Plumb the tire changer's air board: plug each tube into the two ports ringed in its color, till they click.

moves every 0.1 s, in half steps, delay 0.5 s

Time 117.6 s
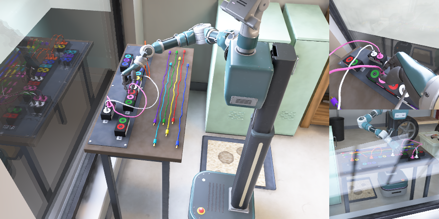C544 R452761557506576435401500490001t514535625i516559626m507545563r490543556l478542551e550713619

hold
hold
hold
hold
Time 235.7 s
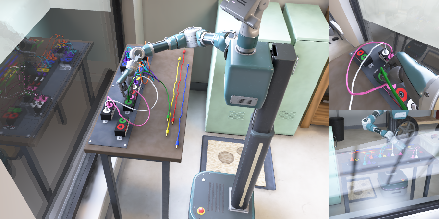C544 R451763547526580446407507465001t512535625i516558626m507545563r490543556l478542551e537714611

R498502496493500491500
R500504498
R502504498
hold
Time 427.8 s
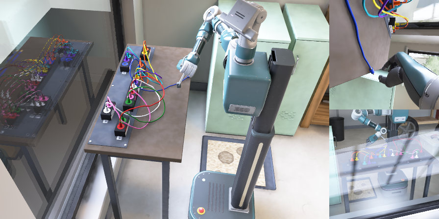C544 R533771614552566555429498570008t515530624i515564625m506543574r490540566l479539559e564695629

R500498498
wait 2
R498514498500508500500
R494530499502514502500e481524494
R492538499502514500500
R498534500500510500500
R500524498
R504518498
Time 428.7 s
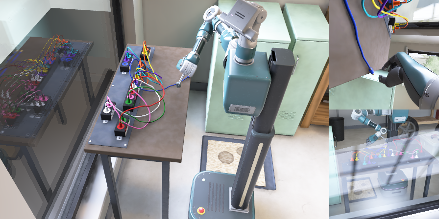C544 R533771614552566555429498570008t515530624i515564625m506543574r490540566l479539559e564695629

R502516498
R502514498
R500508498
R502504498
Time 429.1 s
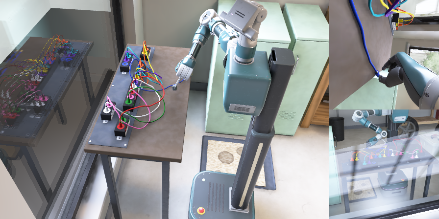C544 R531777614556566551435497576008t515530624i515564625m506543574r490540566l479539559e559699627

Ri500499500
Rt502505499i501494499m500500499r500500499l500501499
Rt503511497i502489497m500500497r500500497l501500497
Rt503512497i502487496m500500497l501500497
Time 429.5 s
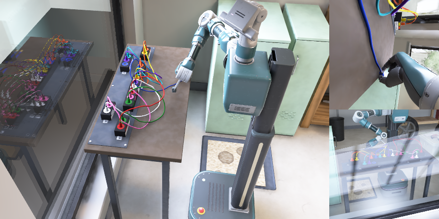C544 R532781614556566550435497576008t514531624i515564625m506543574r490540566l479539559e558701627

Rt502507498i502490497m500500497r500500497l501500497
Rt501495502i500499500m500500497r500500497l501500497
Rt501497501i501498499m500500497r500501498l500501498
R506502497t502505499i502490497
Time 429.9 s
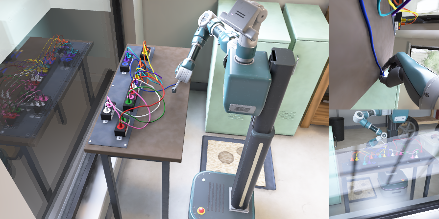C544 R531781614556566550435497576006t513532624i515563625m506543574r490540565l479539559e557701627

R506500499t503516494i503482493m500501498r500501499
R506502499t504521492i504477491m500500497r500501498l500501499
Rm500500497r500501497l500501498
R504504500t503521492m500500497
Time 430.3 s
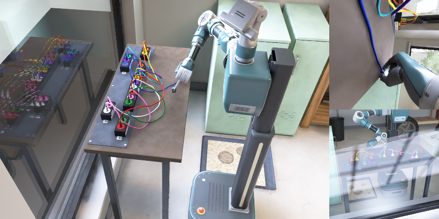C544 R531781614556566550435497576002t514535623i515562625m506543569r490540561l479539555e557701627

Rm500501498r499501498l500501498
Rm500501498r499501498
hold
hold
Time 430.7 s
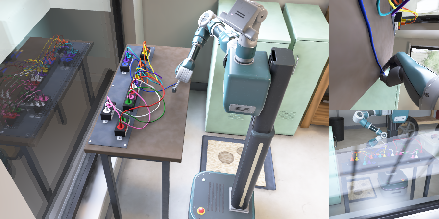C544 R532781614556566550435497576000t514536623i516559624m506544566r491541559l479541554e558701627

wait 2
R504498498500500500500
R500488498
R494464503498500504500
R487442507495502509500t503514495i502486495r500501499
R477436516488504517500t502507498i501492498l500500499
R468440525480504524500
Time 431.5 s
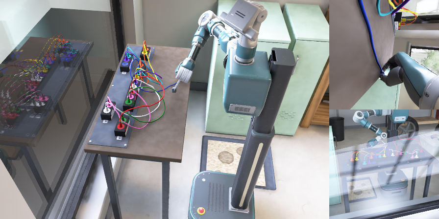C544 R531781614556566550435497576001t514536623i516559624m507545563r490542556l478542551e558701627

R465446530477506528500
R465452530475506531500t502510497i502490497
R464454528475506531500
R464456528477506530500
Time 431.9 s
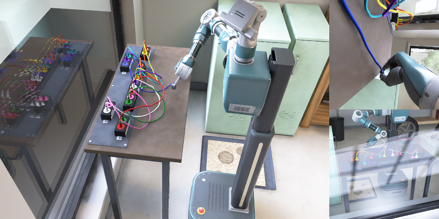C544 R530775615554568549436496576001t514536623i516559625m507545563r490543556l478542551e562698628

R464456528477508532500
R464458528477508532500
R464458528479508532500
R462458526479508532500
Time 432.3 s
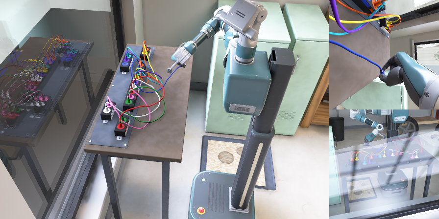C544 R522765620542584535439497580002t515536623i516560625m507545563r490543555l478542550e580695630

R460460522479510532500e527512493
R458460518479510532500e520514494
R455460516481512534500
R453458515481512534500
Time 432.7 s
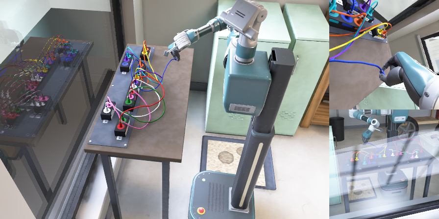C544 R514757626524595518444499583001t515536623i516560625m507545563r490543555l478542550e592696630

R453460511481514532500
R448458507483514532500
R442458502485516534500
R438458498485516534500
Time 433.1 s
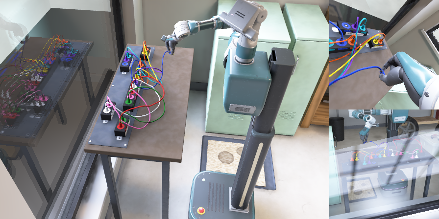C544 R505749630503600502450500587001t515536623i516560625m507545563r490543555l478542550e597698629

R431460497487518533500
R423464497489520531500
R413470494491524529500
R403474493493526529500
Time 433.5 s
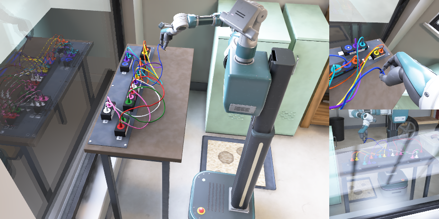C544 R494741633480597490459501591001t515536623i516560625m507545563r490543555l478542550e596698629

R395482492495526527500
R391492493496528522500e390462489
R391510493498528516500t503513496i501488496
R397526494499526512500t503515495i501485495
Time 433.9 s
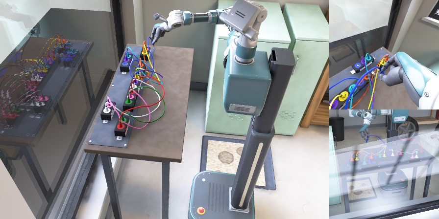C544 R478733633457589485470502595001t514536623i516560625m507545563r490543555l478542550e589694630

R423562493499520508500t503517494i502483494
R451588495498514504500t503519492i503480492
R480600498500508502500t503522491i504478491e452530485
R494594499t504522490i505477490e469528489
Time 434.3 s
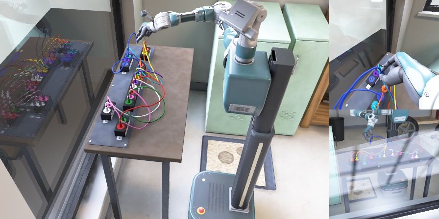C544 R457729632440579491488502599001t514536623i516560625m507545563r490543555l478542550e570688629

R502576498e479522492
R504558498t502515495i503483494
R502534498t501508498i502488496
R502522502
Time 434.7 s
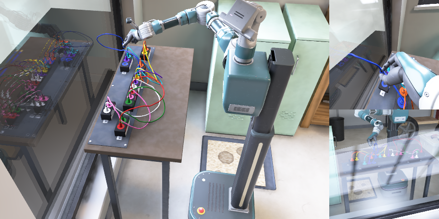C544 R439740631434575499502503600000t515537623i516560625m507545563r490543555l478542550e550687624

R502510502
R504508502t501510497
R502504500
Rt501512496i502487496
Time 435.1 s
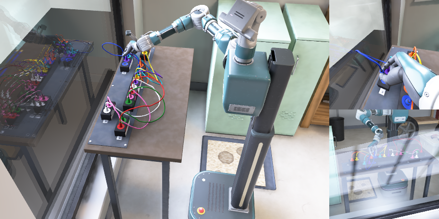C544 R438757632434575500504503600000t515537623i515560625m507545563r490543555l478542550e545692622

Rt502515495i503485495
Rt502517494i503482493
Rt502520493i503480492
R502500498t502518494i503482493
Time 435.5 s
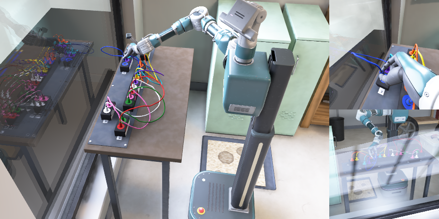C544 R438760632434575500504503600001t515535624i516559625m507545563r490543555l478542550e544693622

Rt501511497i502489496
R502502498500500502500
R508508497501500510500i502488496
R512514497500500520500t502513496i502487496
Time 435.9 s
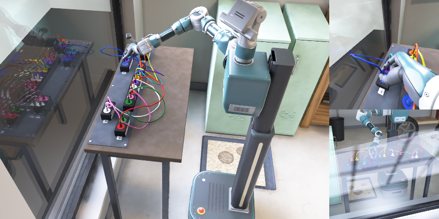C544 R438760632434575500504503600001t515536624i516559625m507545563r490543555l478542550e544693622

R512514497500500516500t502516494i502485494e521530508
Rt502519493i503482493
R502502498500500502500t503521492i504479491
Rt503523491i504477490
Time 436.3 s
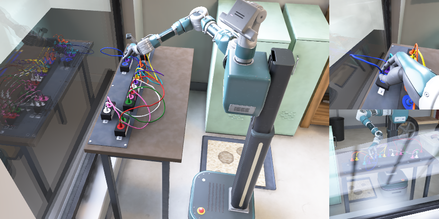C544 R438760632434575501504503600001t515535624i516559625m507545563r490543555l478542550e544694622

Rt504525489i503475488
hold
Rt505525490
hold
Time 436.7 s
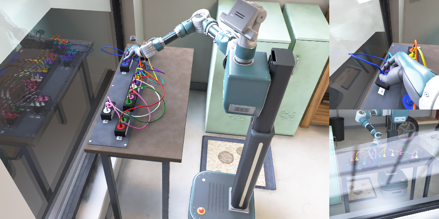C544 R440762632428569501504503600001t515535624i516558625m507545563r490543555l478542550e547698624

hold
hold
hold
hold
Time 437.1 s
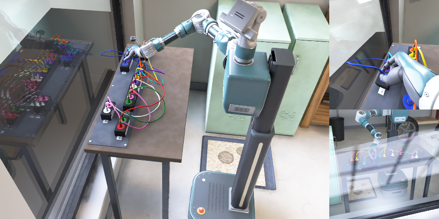C544 R439762632427569501504503600000t513536624i516558625m507545563r490543555l478542550e547698624

R502498498499500506500
R504500498497500514500
R504500498496500518500e521524506
R504500500496500517500
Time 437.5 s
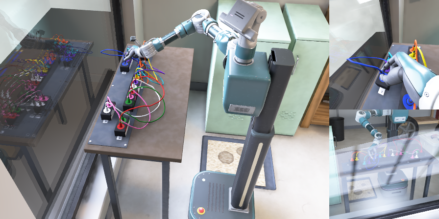C544 R439762632427569501504503600000t512536624i516557625m507545563r490543555l478542550e547698624

R504500500497500510500
hold
hold
hold
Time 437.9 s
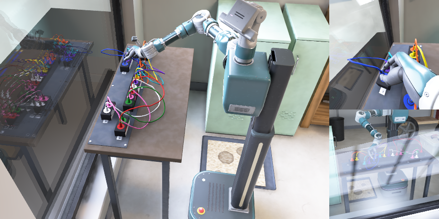C544 R439762632423564500503504600000t512536624i516557625m507545563r490543555l478542550e548698624

hold
hold
R502498500496500496500
R500498500491500491500
R500496502489500487500
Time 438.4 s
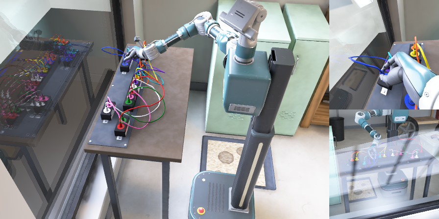C544 R439762632420560499503506600000t512536624i516557625m507545563r490543555l478542550e551701625

R500498500491500487500t505523492i504479491
R500498500493500493500t505525490i504477489
Rt506526490i505475489
Rt505526489
R502498498
hold
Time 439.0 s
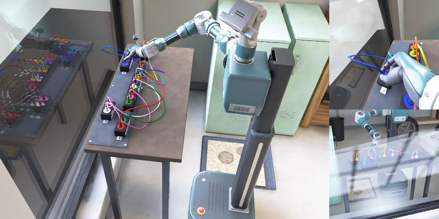C544 R439762632423564496503510599000t512536624i516557625m507545563r490543555l478542550e551700625

hold
hold
R502500498
R500502498498500500500
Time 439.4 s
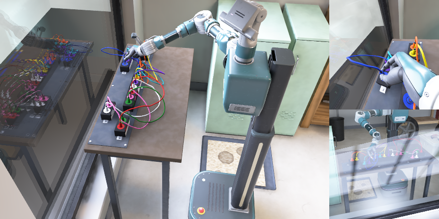C544 R439762632426566494504513599000t512536624i516558626m507545563r490543555l478542550e550699625

R500504498496500500500
R500504498
R502504500
R502504500
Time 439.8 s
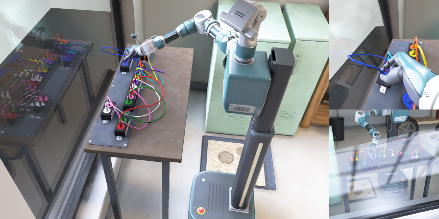C544 R439762632426566494504513599000t512536624i516558626m507545563r490543555l478542550e550699625

R500504500
R500504500
R500506498
R502506498
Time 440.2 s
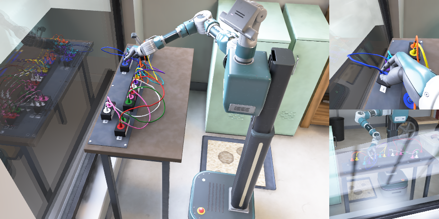C544 R439763632426566493504515599000t512536624i516558626m507545563r490543555l478542550e550699625

hold
R502504500500500500500
R502506500
R502506498
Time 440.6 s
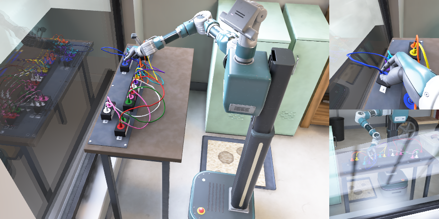C544 R439763632426566493504515599000t512536624i516558626m507545563r490543555l478542550e550700624

R502508498
R502510498
R502512500
R502516500
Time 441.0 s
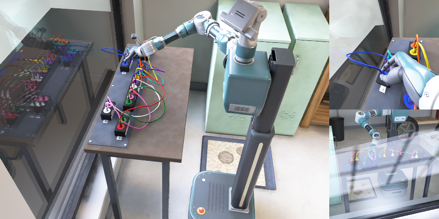C544 R439764632426566493504514599000t512536624i516557626m507545563r490543555l478542550e550700624

R502516498
hold
R502498498500500500500
hold
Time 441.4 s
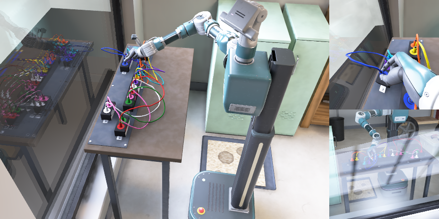C544 R439765632425566493504514599000t512536624i516557626m507545563r490543555l478542550e550700624

hold
R502500500
hold
hold
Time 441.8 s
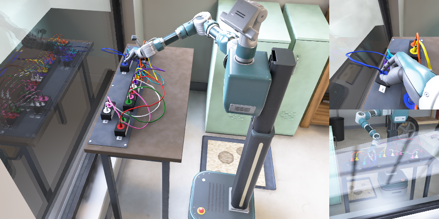C544 R439766632426566493504514599000t512536624i516557626m507545563r490543555l478542550e549701624

R502500500498500500500l500500501
Rt505520493i503481492m500500502r500499502
Rt504505498i501495497m500497504r500498506l501499503
Rt503494500i499506499m500499509l501498505
Rt503493500i499508500m500500506r500499508
Rt503493500i499509500m500500504r500499506l500499504
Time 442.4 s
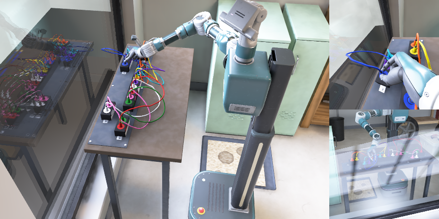C544 R439766632426567493504514599000t512536624i516558626m507545563r490543555l478542550e549701624

Rt501496500i499508501m499500503r500499503l500499504
Rt500499500i499507501m499500503r500500501l500499504
R500500502500500500500i499506501m500501503l501500505
R500496500503500490500l501500505
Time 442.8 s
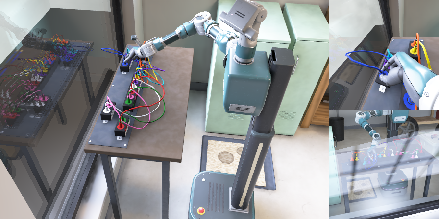C544 R439766632426567493504514599002t513533624i516559625m507543568r490541560l478540553e549701624

R498490498508500479500m500501502
R494486499511498473500
R494484499511498473500i499503501
R494482499511498473500
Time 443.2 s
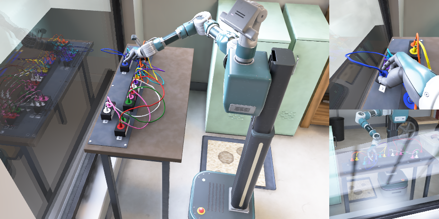C544 R439765632426567493504514599011t515527624i515565625m506543573r490540566l478539558e549701624

R496480498512496475500m500500499
R496484498508496481500i500501500
Ri500499500l500500499
hold
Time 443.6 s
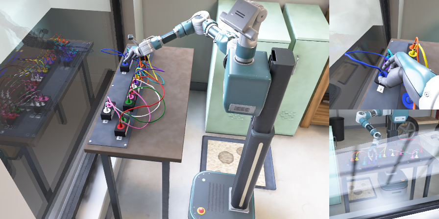C544 R439765632434575496505509599013t515528624i515567625m506544575r490540566l479539563e546699623

Rl500500498
Rl500500498
R502496498
Rl500500499
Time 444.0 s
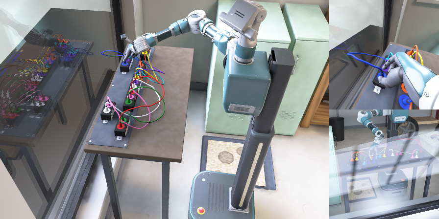C544 R438763632448585501504502600013t515528624i515568626m506544575r490540566l479539563e541697621

R502496498502500496500t500504500i501494499
R498496498500500484500t500509500
R496494496499500474500t500504500i501494500
R494494497499500470500t500504500
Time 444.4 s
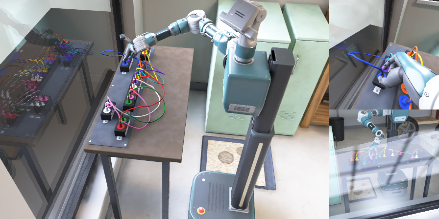C544 R438762632449586501504501600012t515528624i515566626m506544574r490540566l479539560e541697620

R496494496501500468500e453488472
R498494496501500468500t501509497i501492497m500500499r500500499l501500499
R498494496501500468500t502522492i503479491m500500497r500500497l501500497
R498496496501500468500t504531485i506471484
R498494496499500474500t504532483i506470482m500500497r500500497l501500497
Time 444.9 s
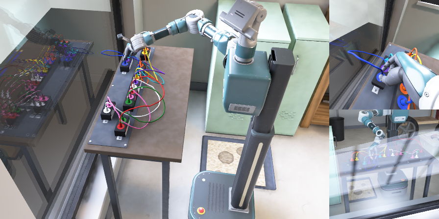C544 R438762633457590501504501600003t515534624i516560625m506544574r490540566l478539560e537696619

R500496496500500484500t504529485i506472484m500500497r500500497l501500497
Rt503524489i505476488m500500497
Rt502519492i503481491m500500497r500500497l500500498
Rt501514495i502485494m500500497r500501498l500501498
